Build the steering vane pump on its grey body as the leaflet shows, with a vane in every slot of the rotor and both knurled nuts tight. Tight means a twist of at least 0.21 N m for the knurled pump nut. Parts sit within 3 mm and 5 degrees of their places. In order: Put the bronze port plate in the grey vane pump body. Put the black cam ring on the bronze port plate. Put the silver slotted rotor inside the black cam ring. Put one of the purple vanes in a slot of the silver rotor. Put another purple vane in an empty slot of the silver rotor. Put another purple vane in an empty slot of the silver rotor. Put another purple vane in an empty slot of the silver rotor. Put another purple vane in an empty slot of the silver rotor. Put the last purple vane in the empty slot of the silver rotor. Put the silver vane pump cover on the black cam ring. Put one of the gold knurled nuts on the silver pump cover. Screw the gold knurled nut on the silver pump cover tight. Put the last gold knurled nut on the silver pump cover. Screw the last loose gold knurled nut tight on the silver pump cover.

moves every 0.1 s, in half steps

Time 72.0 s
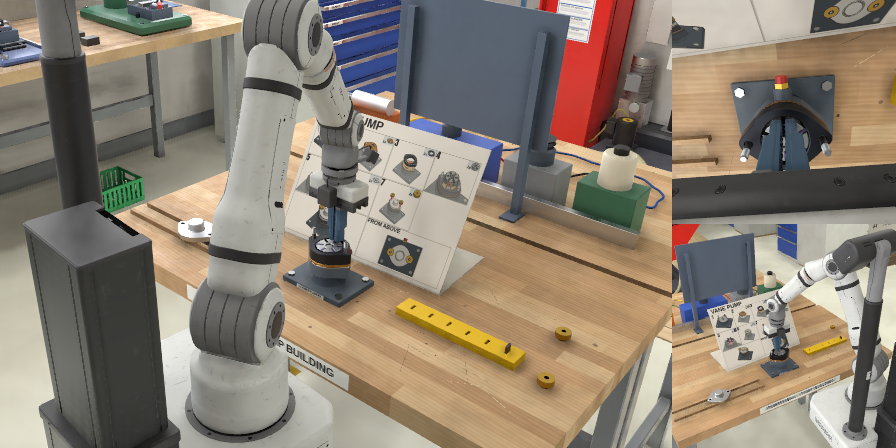C528 R503684577500600500577500437003e480565509

R500508500500502500516
R500504500
hold
hold
hold
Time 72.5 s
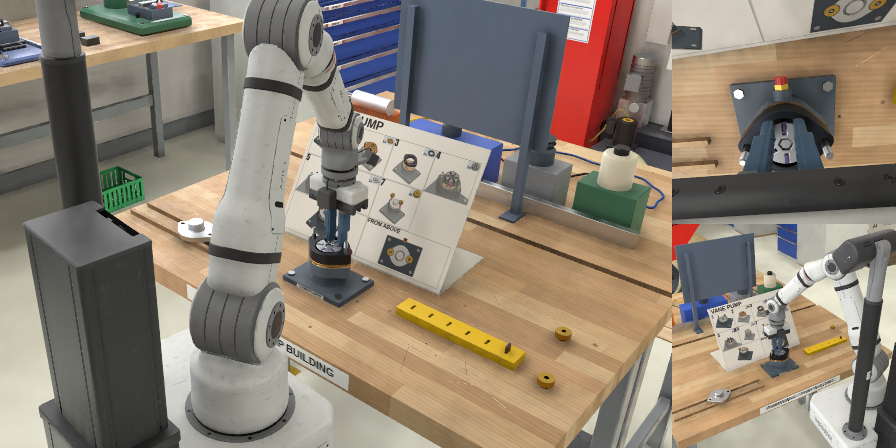C528 R503686577500600500577500436019e481565510

hold
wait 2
R500476500
R503448497
R514420489
R529412476
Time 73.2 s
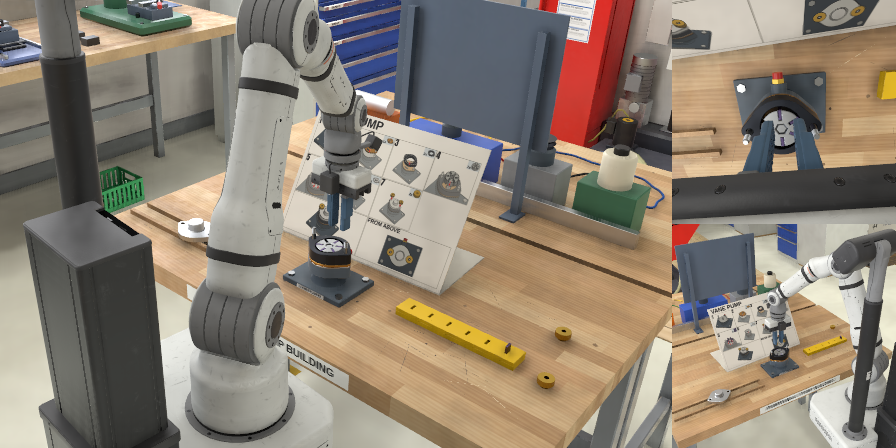C528 R505674576500600500577500436019e479563505

R550420459
R568440443
R581464434
R586484429
R586500428
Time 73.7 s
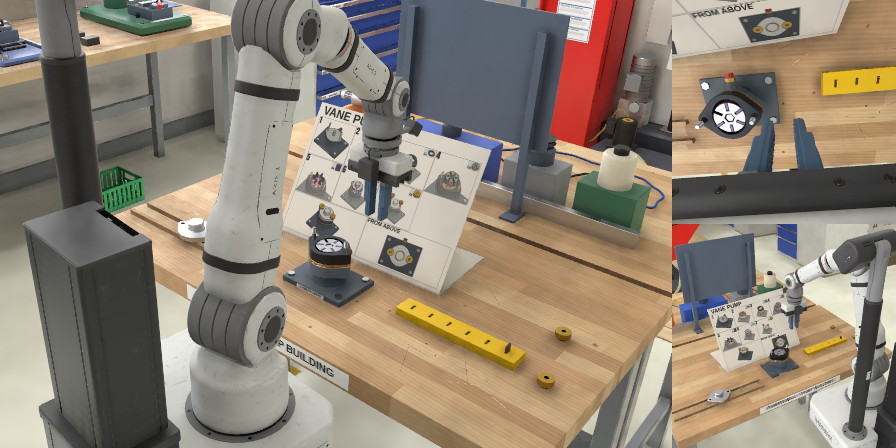C528 R523663561499600500577501436019e480559492

R586510428
R588518428
R587524430
R586530429499500497500
R583536430
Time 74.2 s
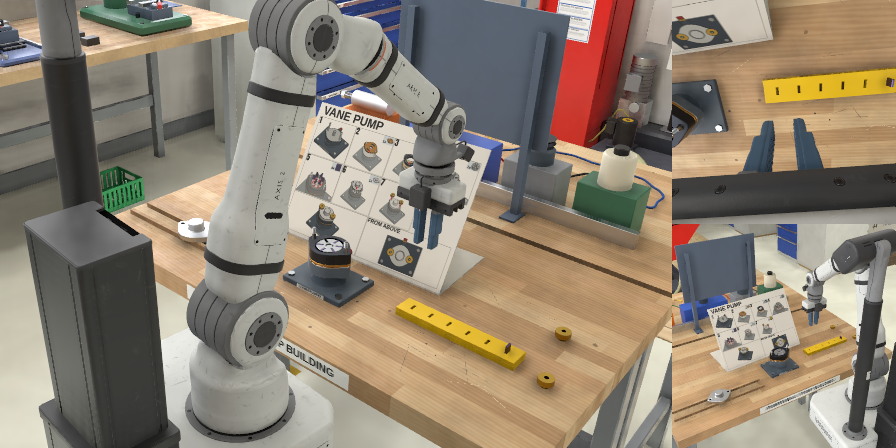C528 R544668543499600500577501436019e486560489

R583540430
R584544433
R583548435
R580552436
R578558437
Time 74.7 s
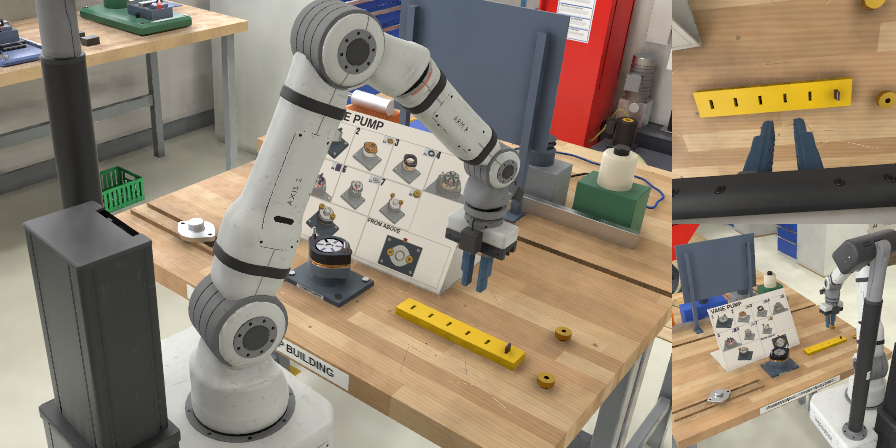C528 R563679528499600500577501436019e499563489

R574562440
R566568447
R556570455
R538562471
R517548486
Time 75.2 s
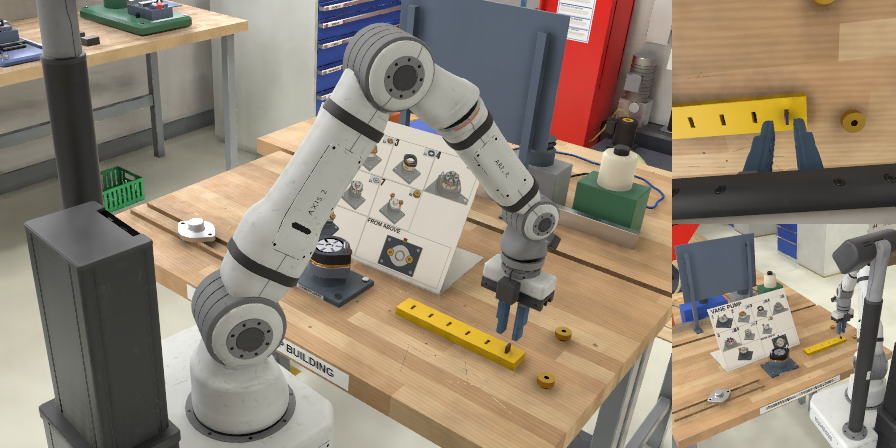C528 R578696516499600500577501436019e516571490

R504536495
R501528498
R500518500
hold
hold
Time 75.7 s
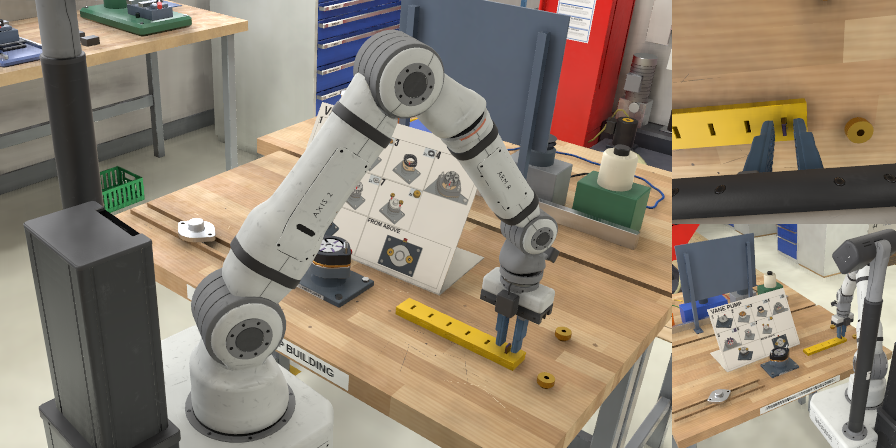C528 R578701516500600500577500436019e519573491

hold
hold
R500500500500500500481
hold
hold
hold
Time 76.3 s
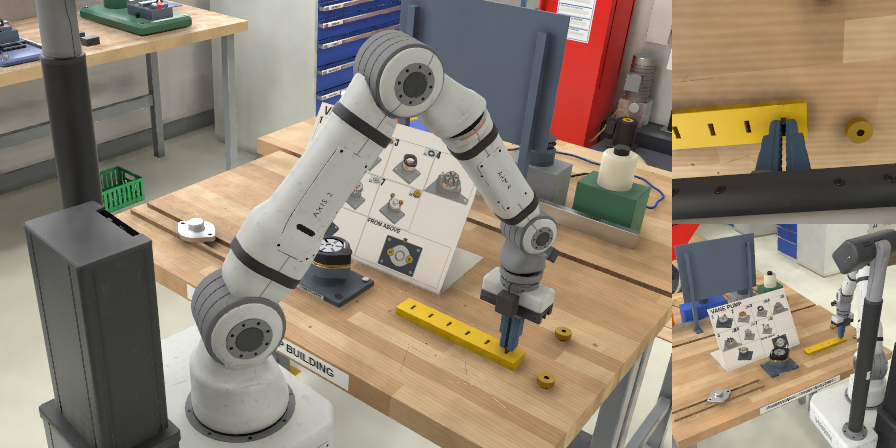C528 R579701516500600500577500436004e519573491

hold
hold
R499484502
R494458504
R483430512500494500500
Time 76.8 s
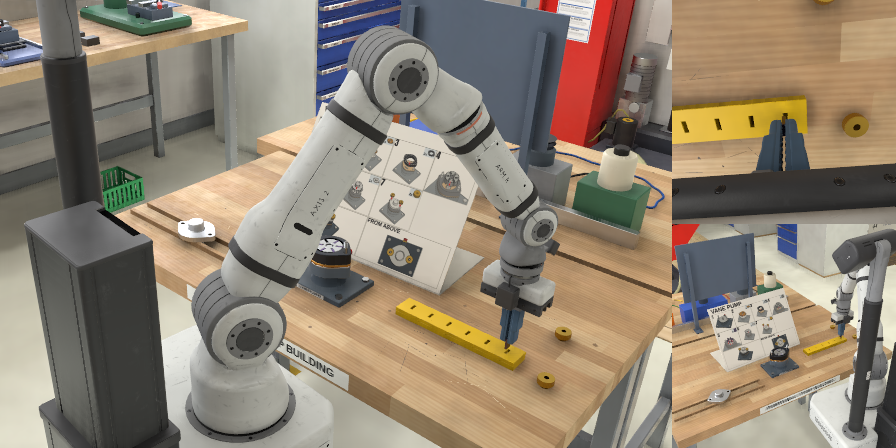C528 R578696516500600500577500436003e517572490

R468414522500486500500
R455410536500480500500
R441414546500476500500
R434424553499474502500
R427432557499472502500
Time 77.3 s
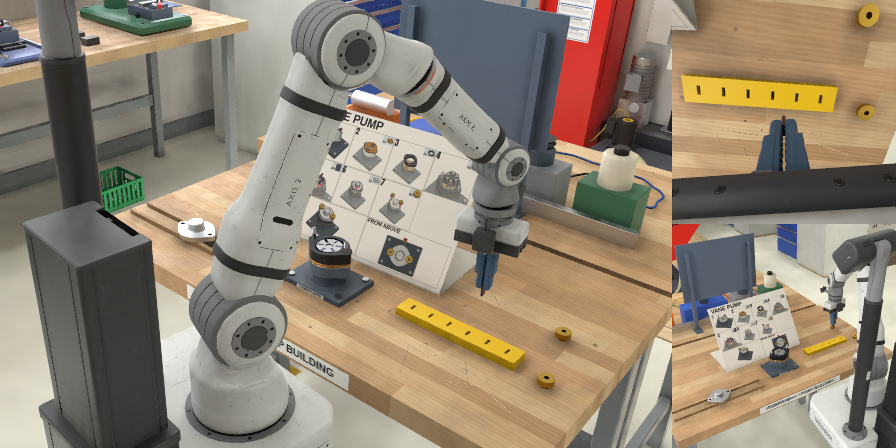C528 R565675527500600499588499452003e499563488

R422440559501468503500
R419448560502466501500
R418454563502464501500
R416460567499464502500
R413464568499464502500
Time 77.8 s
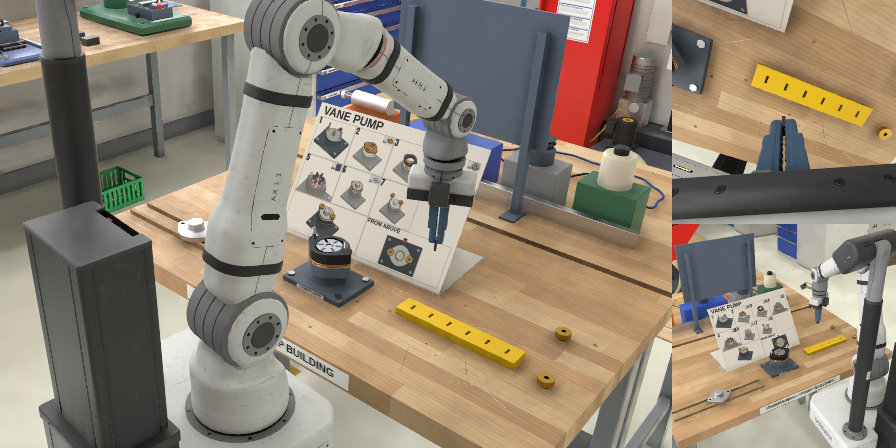C528 R544662542500600499598499480003e485559486

R413470568500464500500
R413476570502464501500
R410484571501464503500
R410492571501466503500
R410498571501468503500
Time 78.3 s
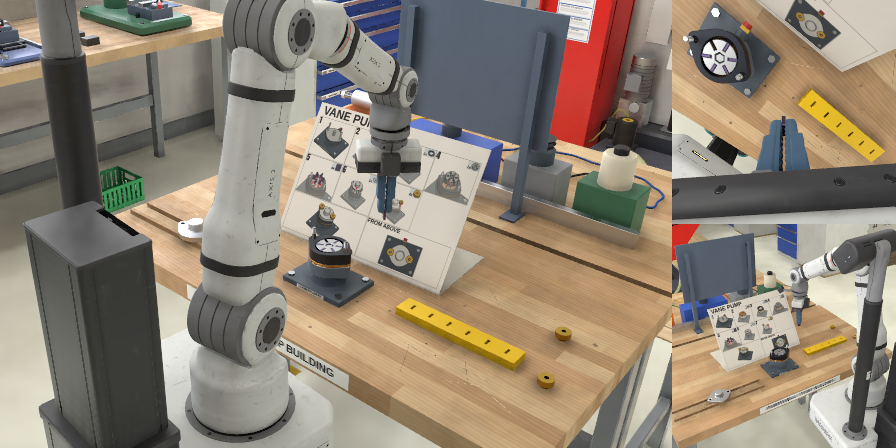C528 R522657560500600500599500510003e478558487

R412510572502470501500
R412524572500470500500
R418542568500474500500
R426560560501478503500
R444574545501484503500
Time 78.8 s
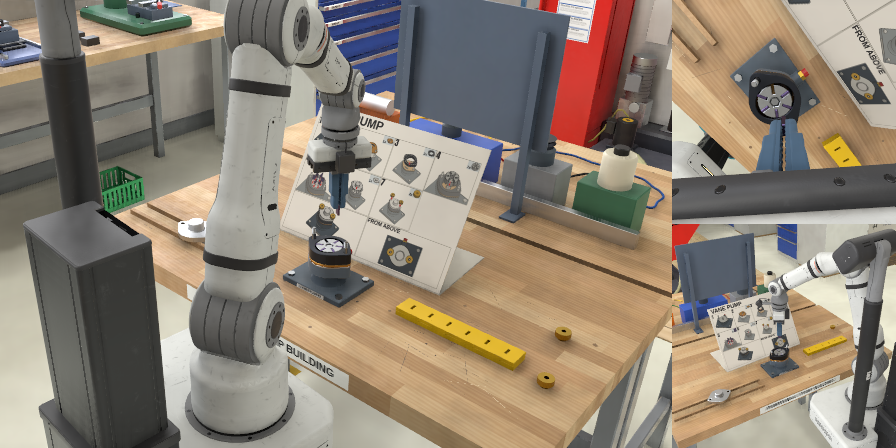C528 R501667576500600499595500533003e476560497

R465580528
R483570514
R495552506
R499528502
R500512500
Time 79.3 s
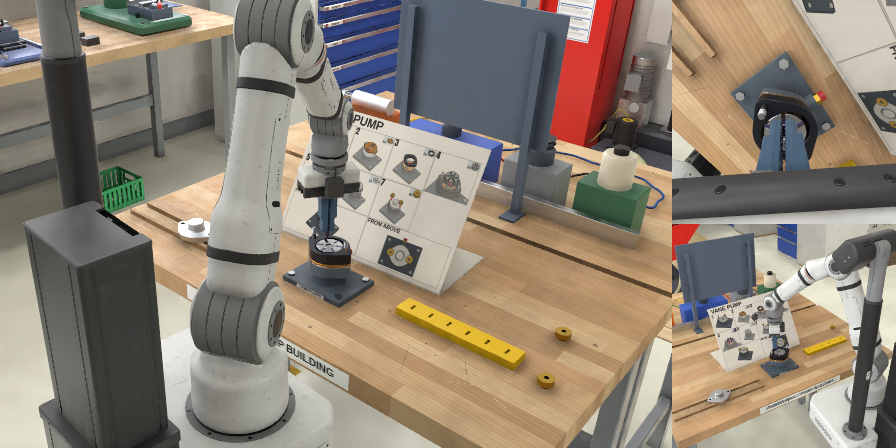C528 R498680578500600500594500534003e478564507

hold
R501500498500498500500
hold
hold
R500500500
R499504502500502500500
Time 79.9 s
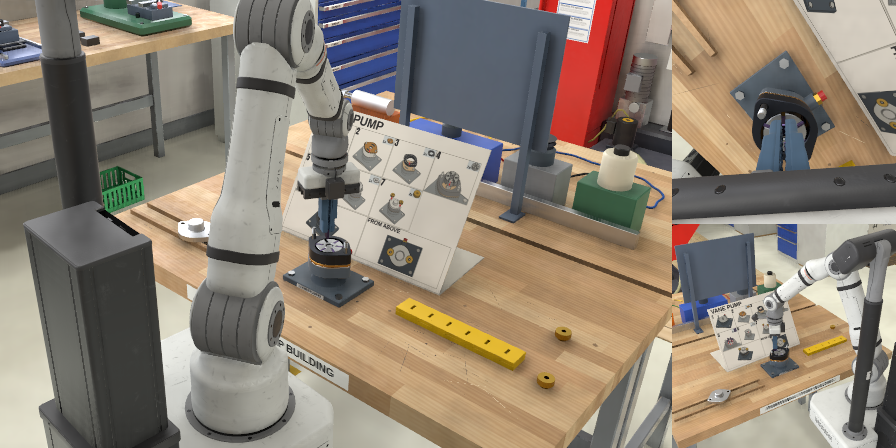C528 R498680578500600500594500535003e478564507

R499508502
R500510500
R500512500
R500512500
R500512500
